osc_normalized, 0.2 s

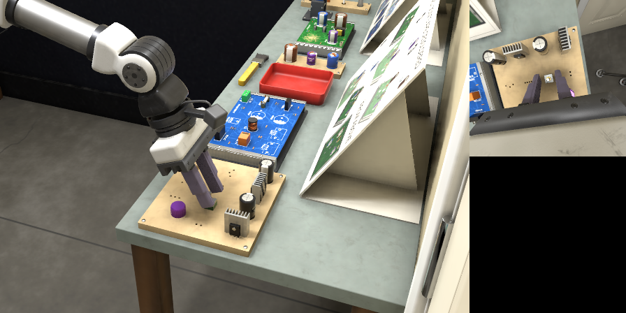R 645 -34 40, 21 -36 -91, -87 -50 0, 28. Base. Camera 217 -598 612, 53 62 -58, 77 -64 1

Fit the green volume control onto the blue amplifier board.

[-0.001, -0.002, -0.046, 0.000, 0.000, 0.000, 0.48, 0.000, 0.000, 0.000]
